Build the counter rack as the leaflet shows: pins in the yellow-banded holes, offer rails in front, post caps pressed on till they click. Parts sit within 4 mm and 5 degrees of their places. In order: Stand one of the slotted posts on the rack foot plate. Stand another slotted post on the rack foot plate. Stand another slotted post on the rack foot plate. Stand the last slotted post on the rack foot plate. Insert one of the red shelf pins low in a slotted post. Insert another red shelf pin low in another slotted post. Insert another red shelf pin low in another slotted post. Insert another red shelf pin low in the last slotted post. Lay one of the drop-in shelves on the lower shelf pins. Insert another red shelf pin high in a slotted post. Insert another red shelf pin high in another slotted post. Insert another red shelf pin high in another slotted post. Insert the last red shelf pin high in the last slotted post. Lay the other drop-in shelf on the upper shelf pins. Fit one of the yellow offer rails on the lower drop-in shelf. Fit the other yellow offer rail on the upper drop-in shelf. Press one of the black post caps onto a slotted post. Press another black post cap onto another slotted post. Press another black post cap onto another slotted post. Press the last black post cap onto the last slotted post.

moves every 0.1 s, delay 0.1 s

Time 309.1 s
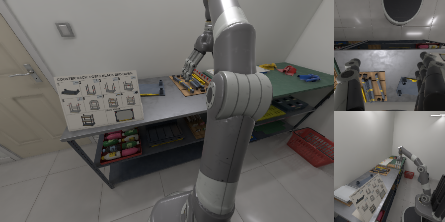C539 R540552388500600500402500478152t500408676i530590678m500590678r470590678e531532303

hold
R500499500
R500496500e500496500
R500491500e500491499
R500487500e500486499
R500484500e500483500
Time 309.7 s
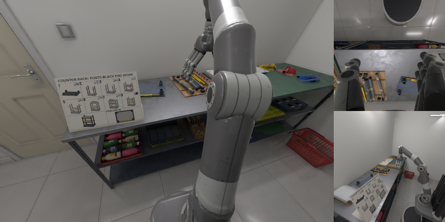C539 R540552388500600500402500478152t500408676i530590678m500590678r470590678e531532303

R500481500e500481500
R500477500e500481502
R500473500e502481504
R500475500e501480503
R500478500e501479501
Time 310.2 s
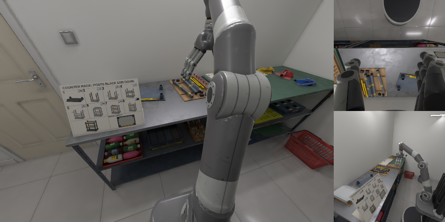C539 R540550388500600500402500478152t500408676i530590678m500590678r470590678e532533304

R500479500e500479500
R500479500e499479500
R500479500e499479500
R500479500e500479500
R500479500e501479500
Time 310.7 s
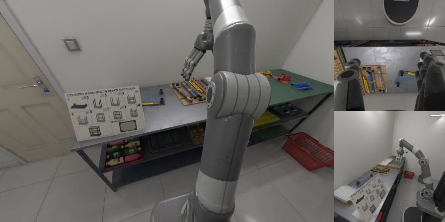C539 R540550388500600500402500478152t500408676i530590678m500590678r470590678e532533304

R500480500e500479500
R500479500e500480500
R500479500e500479500
R501478500e500479500
R500478500e501479500
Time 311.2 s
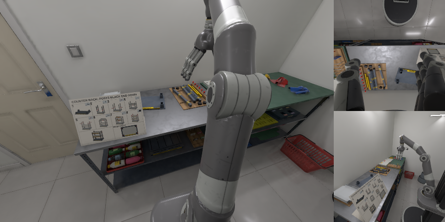C539 R540550388500600500402500478152t500408676i530590678m500590678r470590678e532533304

R500479500e499479500
R500479500e499479500
R500478500e500479500
R500478500e500479500
R500479500e499479500
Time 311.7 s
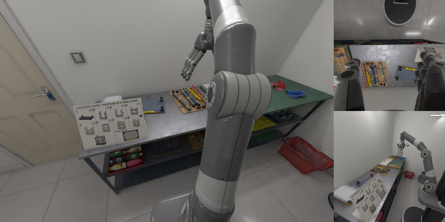C539 R540550388500600500402500478152t500408676i530590678m500590678r470590678e532533304

R500480500e499479500
R500479500e500479500
R500478500e501479500
R500479500e500479500
R500479500e500479500
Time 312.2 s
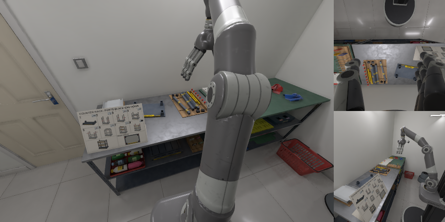C539 R540550388500600500402500478152t500408676i530590678m500590678r470590678e532533304

R500479500e500479500
R500479500e499479500
R500481500e498479499
R500484500e499478496
R500489500e499482496
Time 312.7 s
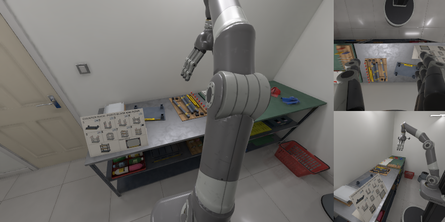C539 R540551388500600500402500478152t500408676i530590678m500590678r470590678e531533304

R500493499e500490498
R500496500e500497499
hold
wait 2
B500500499
B501500494
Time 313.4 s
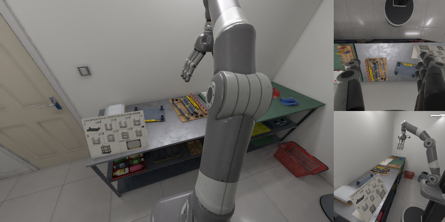C539 R540552389500600500402500478152t500408676i530590678m500590678r470590678e531532303

B503500486
B504500478
B506500471
R501500499 B507500464
R501500500 B508500457
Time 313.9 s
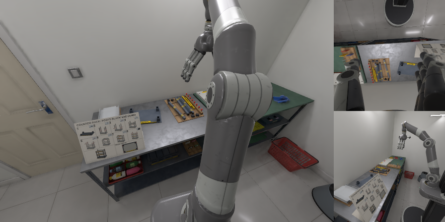C539 R540552389500600500402500478152t500408676i530590678m500590678r470590678e531532303

B510500451
B511499445
B512499439
B513499435
B514499431
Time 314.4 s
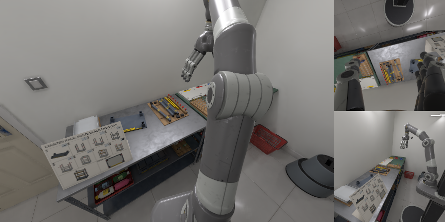C539 R540552388500600500402500478152t500408676i530590678m500590678r470590678e531532303

R501500500 B514499427
B515499424
B515499421
B516499419
B516499418
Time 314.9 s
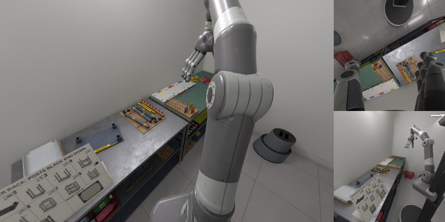C539 R540552388500600500402500478152t500408676i530590678m500590678r470590678e531532303

B516499417
B516499418
B516499419
B516499420
B515499423
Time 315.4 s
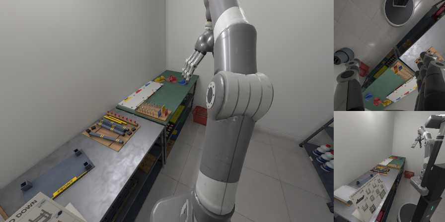C539 R540552388500600500402500478152t500408676i530590678m500590678r470590678e531532303

B515499426
B514499431
B513499435
B512499440
B511499444
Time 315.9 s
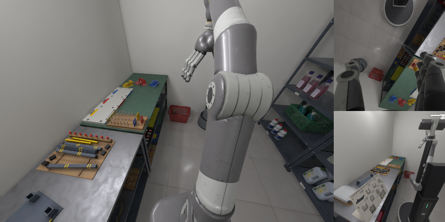C539 R540552388500600500402500478152t500408676i530590678m500590678r470590678e531532303

B510499450
B508499457
R499499500 B507499465
B506499472
R499500500 B504499479
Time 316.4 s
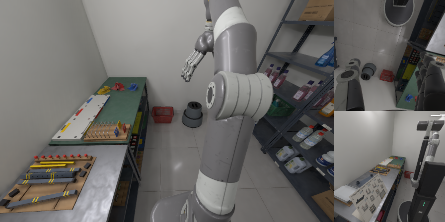C539 R540552388500600500402500478152t500408676i530590678m500590678r470590678e531532303

B503499485
R499499499
B501499501
B504499510
B508500520
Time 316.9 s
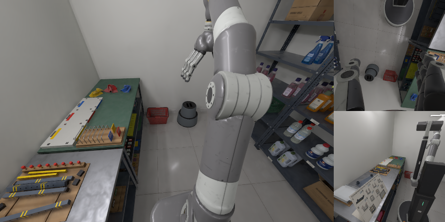C539 R540552389500600500402500478152t500408676i530590678m500590678r470590678e531532303

B511500530
R498501501 B515500539
B519500547
B522501555
B524501563
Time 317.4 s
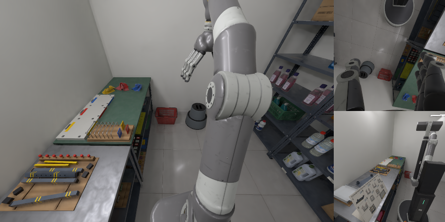C539 R539552389500600500402500478152t500408676i530590678m500590678r470590678e531532303

R498500500 B526501568
B529502574
B531502579
B532502581
B533503584
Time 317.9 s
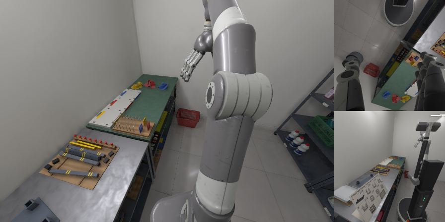C539 R539552389500600500402500478152t500408676i530590678m500590678r470590678e531532303

B534503586
B533503583
B533503582
B532503580
B531503575
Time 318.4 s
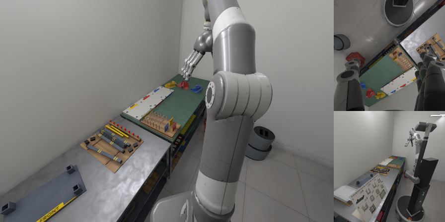C539 R539552389500600500402500478152t500408676i530590678m500590678r470590678e531532303

B529503570
B527502564
B524502557
R501499499 B521502551
B518502544
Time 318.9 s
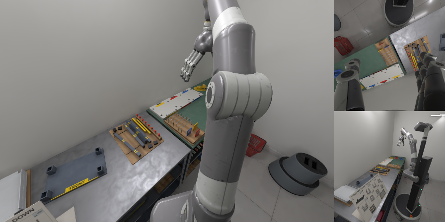C539 R539552389500600500402500478152t500408676i530590678m500590678r470590678e531532303

B515502535
B511501525
R502500499 B508501516
B504501509
hold
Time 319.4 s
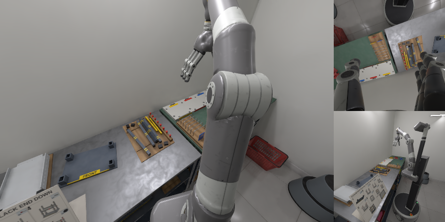C539 R539552388500600500402500478152t500408676i530590678m500590678r470590678e531532303

hold
hold
hold
R490507503499498499500 B500500500
R480515506499495499500
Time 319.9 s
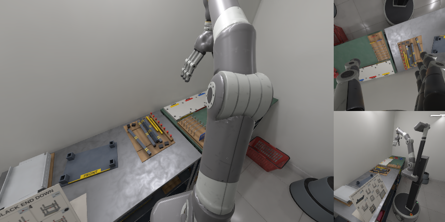C539 R540552388500600500402500478152t500408676i530590678m500590678r470590678e531532303

R470523509498493498500
R465528510498492498500
R462530511498492498500
R461530511499492499500
R460530510500492500500
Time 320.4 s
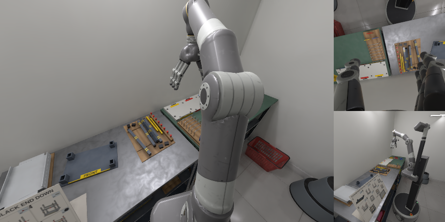C539 R524565393504600496406502466152t500408676i530590678m500590678r470590678e527532304

R461530508500493501500
R461530508500494501500
R461530508501495501500
R460529508500496500500
R461529508499497500500
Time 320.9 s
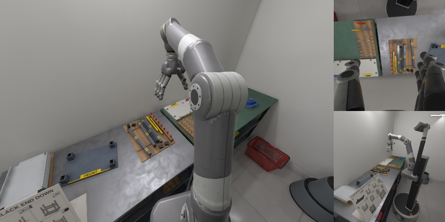C539 R502582398505600496411502454152t500408676i530590678m500590678r470590678e522533307

R460530509499497500500
R461530508499497500500
R461529508500496500500
R461530509500496501500
R462530509499497501500
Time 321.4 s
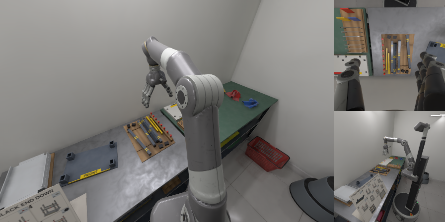C539 R480598403506600494414502449152t500408676i530590678m500590678r470590678e515539317

R465528508499497501500
R472522506500497501500
R480515505501497502500
R490507502
R498502501
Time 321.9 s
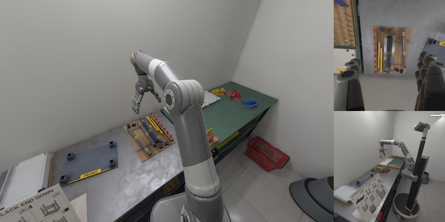C539 R463612407505600492417500444152t500408676i530590678m500590678r470590678e507546326

R500499500500500500500
hold
hold
R500509499501500500500t500504500i500496500m500496500r500496500
R499519498502500499500t500512500i500488500m500488500r500488500
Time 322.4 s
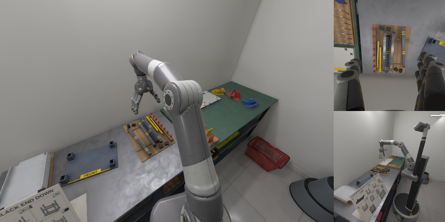C539 R462612407505600493417500444152t500408676i530590678m500590678r470590678e507547326

R497528496503499498500
R495534494504498498500t500510499i500490499m500490499r500490499
R495539492505498499500t500508499i500490499m500490499r500490499
R494540491504499500500t500507500i500489500m500489500r500489500
R494540489504498501500t500506500i500488500m500488500r500488500
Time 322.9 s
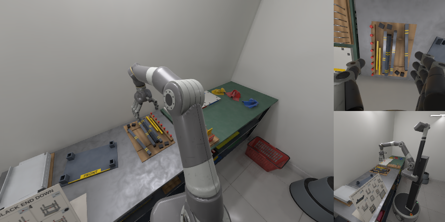C539 R460629405508600499419506442129t500422676i530574678m500574678r470574678e507545324

R494540487503498502500t500507500i500487500m500487500r500487500
R496536484503498503500t500507500i500488500m500488500r500488500
R497533484504497503500t500508499i500488500m500488500r500488500
R498530484505497504500t500509499i500488500m500488500r500488500
R498528483505498504500t500510500i500488500m500488500r500488500
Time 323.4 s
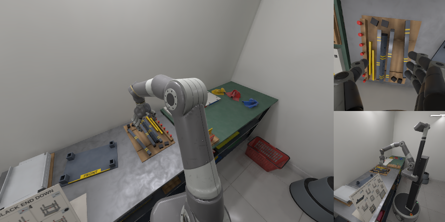C539 R457650397505600505421507440101t500432676i530556678m500556678r470556678e508543321

R498525481505498504500t500511500i500488500m500488500r500488500
R498524479504497505500t500511500i500488500m500488500r500488500
R498523476503496506500t500511500i500488500m500488500r500488500
R497522473503496506500t500511500i500488500m500488500r500488500
R497522471502496507500t500512500i500488500m500488500r500488500
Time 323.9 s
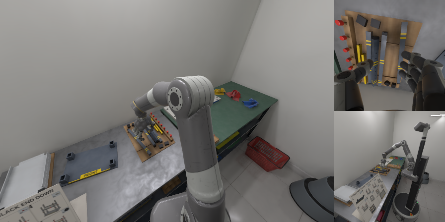C539 R455664387496599513423506436069t500446676i530538678m500538678r470538678e511539316

R497523472501496507500t500512500i500494500m500494500r500494500
R498522481500497505500t500512500i500495500m500495500r500495500
R498520488t500512500i500496500m500496500r500496500
R499513495500499501500t500512500m500497500r500497500
Rt500501500i500499500m500499500r500499500
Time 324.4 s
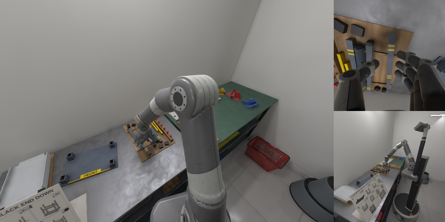C539 R453676374486598515427500432041t500462676i530526678m500526678r470526678e512538315

Rt500505498i500496499m500496499r500496499
Rt500504500i500499500m500499500r500499500
Ri500500501
Rt500504500i500501500
R501505499i500499500m500499500r500499500
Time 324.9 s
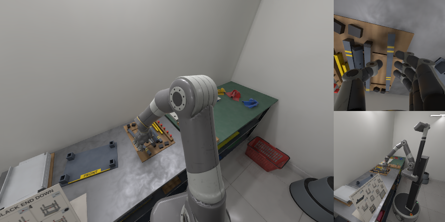C539 R453677374486598515427500431030t500470676i530524678m500524678r470524678e512539315

R500516499500501500500t500507498i500496499m500496499r500496499
R499521499t500502500i500501500m500501500r500501500
R500519500
R500515500
R501514500
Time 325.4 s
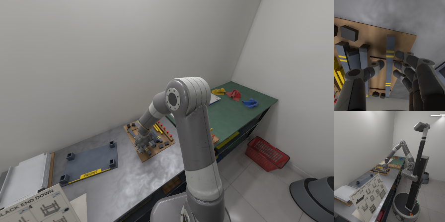C539 R453685374486598515427500432025t500474675i530524678m500523678r470523678e509542319

R500510500
hold
R500500500
Rt500503500i500496500m500496500r500496500
Rt500504500i500495500
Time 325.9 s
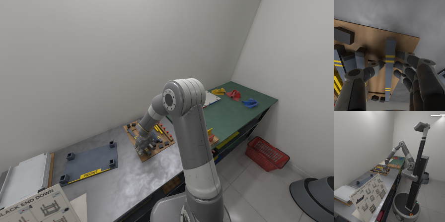C539 R453689374486598515427500432027t500474675i530525678m500524678r470524678e507544322

Ri500495500m500496500r500496500
Rt500504500i500495500m500496500r500496500
Rt500504500i500495500m500496500r500496500
Rt500504500i500495500m500495500r500495500
Rt500503499i500498499m500499499r500499499
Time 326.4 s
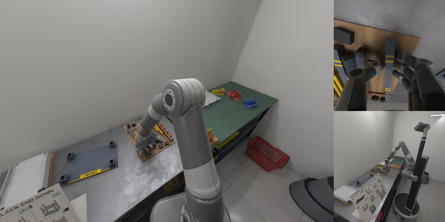C539 R453689374486598515427500432017t500478676i530518679m500519678r470519678e507544322

Rt500511496i500494498m500495498r500495498
Rt500519492i500491496m500491496r500491496
Rt500521490i500489495m500490496r500489496
Ri500488495m500489496r500488496
Rt500520491
Rt500519492i500488496
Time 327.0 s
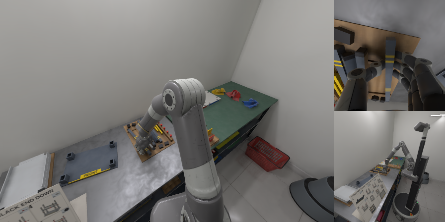C539 R453689374486598515427500432014t500481675i530518678m500518677r470518678e507544322

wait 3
R500499500
R500493500
R500487500
R500486500
R500488500
R500492500
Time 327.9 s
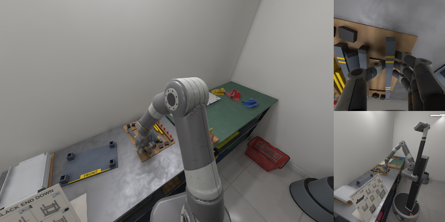C539 R453685374486598515427500432014t500480675i530517678m500518678r470519678e508542320

hold
hold
hold
R494490498499503503500
R488481496498506506500
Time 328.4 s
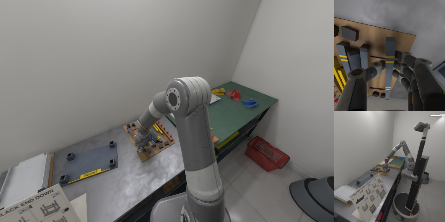C539 R453683374486598515427500432014t500480675i530517678m500518678r470519678e509541319

R481480495497510509500
R476484493495512512500
R474487493494513513500
R475489493495513513500
R475491492495513513500
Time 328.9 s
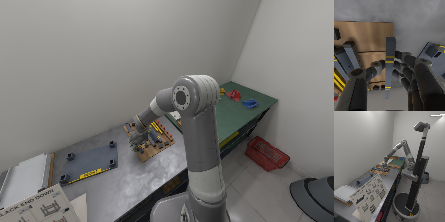C539 R442675371472595511416482448014t500480675i530517678m500518678r470518678e514539317

R474492492494513513500
R474492492494513513500
R474491492495513513500
R475491492495513513500
R474490492495513513500
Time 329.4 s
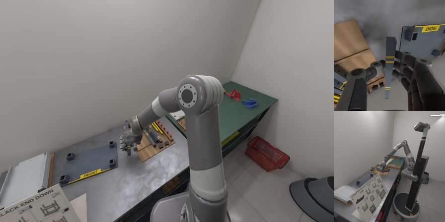C539 R427670366454588511413458473014t500480675i530517678m500518678r470518678e518540319

R474489493495514512500
R473488492495514512500
R472487491494513513500
R472485493494513513500
R472483493495513512500
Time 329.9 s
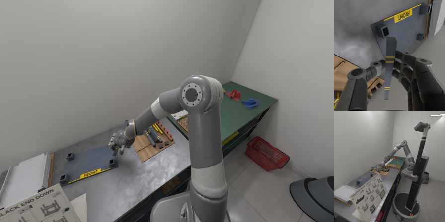C539 R412663362439577516422438501014t500480675i530518678m500518678r470518678e520542323

R471482492495513511500
R471480492494514511500
R472478493494514512500
R472477493495513512500
R472478493495513511500
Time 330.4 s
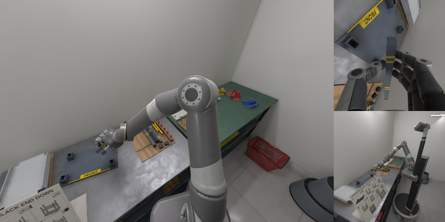C539 R396653359429565525441425529014t500480675i530518678m500518678r470518678e518543324

R472479493495514511500e490505505
R472479492495514512500e490507508
R474480493495513512500
R474481493495513512500
R474481493495513512500
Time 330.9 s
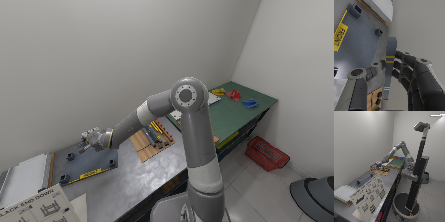C539 R380641355424553538468419550014t500480675i530518678m500518678r470518678e512546327

R475481493495513512500
R475482493495513512500
R475483492495513513500e477512505
R476483492495513513500e475513504
R477484493496513512500e474511500
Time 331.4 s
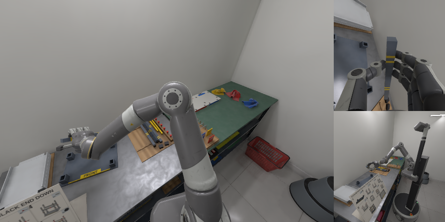C539 R366631352424540552502422563014t500480675i530518678m500518678r470518678e501551329

R478484493496513512500e472510497
R479486493495513512500e472511496
R481486494494513512500e472511495
R482487493494513512500
R483487493495512512500
